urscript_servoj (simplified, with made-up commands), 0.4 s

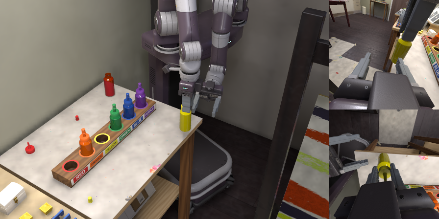R joints 27 6 34 109 -1 30 -59, 342 -332 155, 0 -1 -100, 55 -84 1, 32. L joints -57 53 27 102 -1 -78 0, 347 -253 96, 52 -82 -26, -84 -54 0, 68. Torso joints 717. Base. Camera 1146 -1083 997, -61 49 -62, 63 78 0
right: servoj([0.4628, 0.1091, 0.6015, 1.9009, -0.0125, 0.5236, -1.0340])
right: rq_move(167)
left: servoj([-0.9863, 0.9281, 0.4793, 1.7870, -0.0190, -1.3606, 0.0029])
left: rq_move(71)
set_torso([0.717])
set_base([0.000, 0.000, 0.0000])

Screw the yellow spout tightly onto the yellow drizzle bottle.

right: servoj([0.4060, 0.1266, 0.5852, 1.8767, -0.0194, 0.5424, -1.7985])
right: rq_move(254)
